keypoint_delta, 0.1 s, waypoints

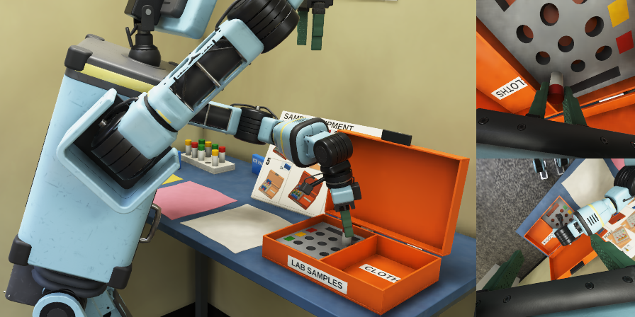R 156 102 1254, 0 100 0, -14 0 99, 110. L 281 555 1287, 24 97 0, 6 -1 100, 24. Base. Camera 636, 1 28 96, 100 -2 0

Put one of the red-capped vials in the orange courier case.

R500500500500500500500500500 L500507500499500491501500509 B500500500
